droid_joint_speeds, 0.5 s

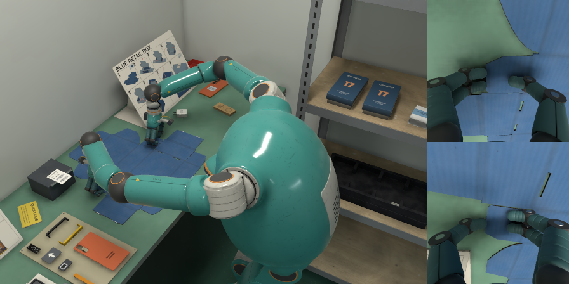R joints 78 66 -70 87 -93 74 127, 531 -297 0, 1 5 -100, -1 100 5, 31, tips 0 -26 129, 12 22 129, -12 22 130. L joints 91 20 -63 48 -105 83 -57, 601 22 0, 0 -6 -100, -20 -98 6, 33, tips 0 25 129, 12 -25 130, -12 -25 130. Torso joints 444. Base. Camera -188 1023 1201, 26 -73 -63, -95 -33 -1

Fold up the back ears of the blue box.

[0.08, 0.04, 0.04, 0.07, 0.04, 0.10, 0.05, 0.82, 0.000, 0.004, 0.001, 0.000, 0.001, -0.001, 0.000, -0.001, 0.003, 0.07, 0.04, 0.02, 0.10, 0.04, 0.09, 0.07, 0.83, 0.000, 0.000, 0.000, 0.000, 0.003, 0.001, 0.000, 0.003, 0.000, 0.001, 0.000, 0.000, 0.000]
